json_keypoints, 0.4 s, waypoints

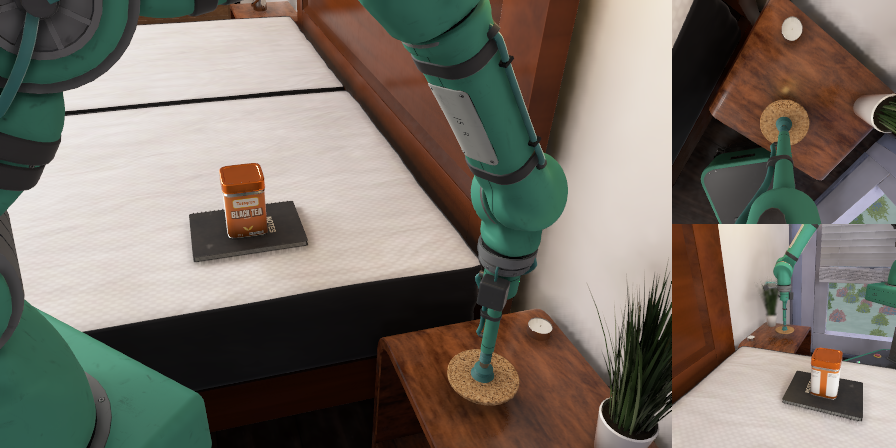R 543 -275 36, 1 0 -100, 0 -100 0, 0. Camera -56 -382 674, 72 42 -55, 51 -86 0
{"arm": {"points": [541.9, -274.4, 156.1, 542.7, -264.9, 36.1, 542.6, -284.9, 36.1]}}

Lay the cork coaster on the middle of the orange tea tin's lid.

{"arm": {"points": [552.5, -228.7, 235.4, 552.6, -218.6, 115.4, 552.6, -238.6, 115.4]}}
